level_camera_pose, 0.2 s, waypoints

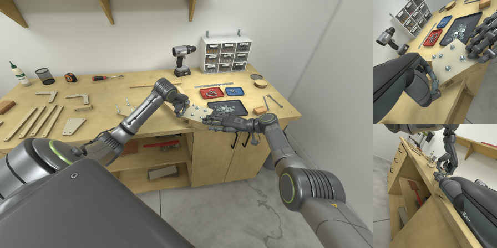R 175 634 565, -33 92 20, -80 -38 47, 27, tips 66 123 89, 30 164 123, 4 172 131, -20 166 123, -47 145 104. L -25 584 674, -1 100 0, -42 0 -91, 0, tips 21 -42 128, 22 -66 130, 8 -52 79, -11 -48 71, -25 -47 64. Camera 1545, 0 70 72, 100 0 0
R544658391467592520420462547027t500500500i500500500m500500500r500500500l500500500 L494646418499600500458500409000t500500500i500500500m500500500r500500500l500500500

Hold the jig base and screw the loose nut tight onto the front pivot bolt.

R544660391469593518420464547013i500501499m501491507 L494646419500600500433500426000t500493497i501506497m500500497r500499498l501500498
